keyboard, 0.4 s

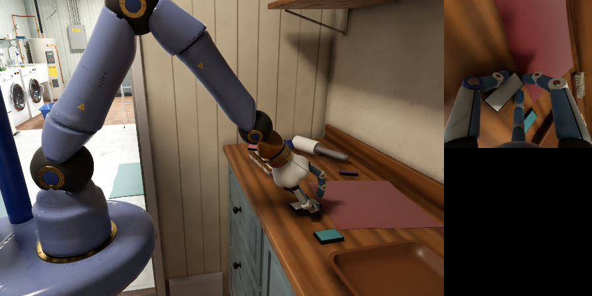R 220 377 662, 60 78 16, 59 -31 -75, 31, tips 0 -26 146, 15 9 144, -21 15 146. Base. Camera 409, -1 34 94, 100 2 0

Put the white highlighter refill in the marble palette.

> r53 w46 i1 q14 l1 x11 thumb 0 -4 1 index 4 2 2 middle -6 2 2
